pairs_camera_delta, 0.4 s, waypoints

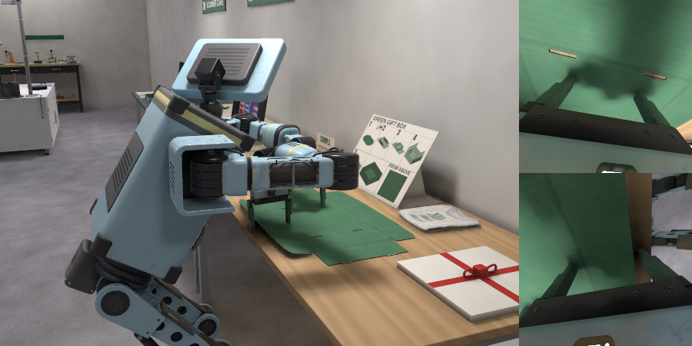R 35 157 1599, 5 96 29, -95 14 -29, 110. L 167 116 1739, 8 99 7, 94 -10 32, 110. Base. Camera 1404, -1 -96 -27

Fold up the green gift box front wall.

R: position x=+11 y=-2 z=+4 rotation rx=+0.0 ry=+0.5 rz=+0.1 | L: position x=-2 y=+17 z=+5 rotation rx=+0.2 ry=+0.6 rz=+0.3 grip=+1 | base forward=+0 left=+0 turn_left=+0.0
